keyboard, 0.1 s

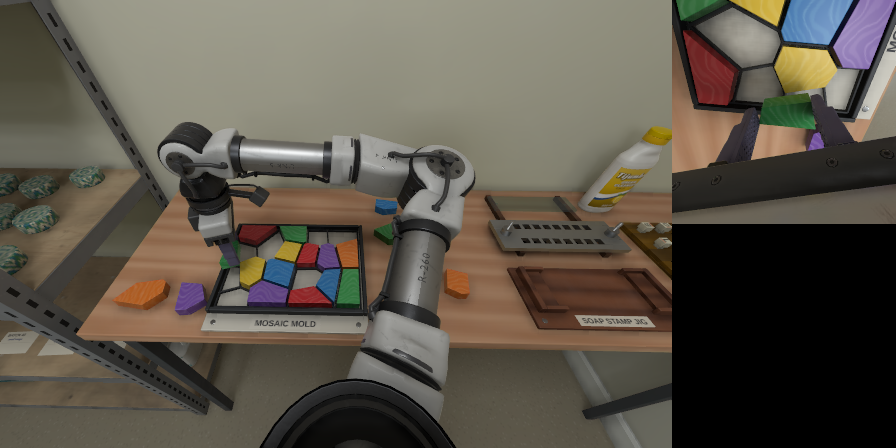R -215 423 351, 0 100 0, 30 0 -95, 58. Base. Camera 502, 0 71 71, 100 0 0

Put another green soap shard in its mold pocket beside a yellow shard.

> a2 f2 s5 x3
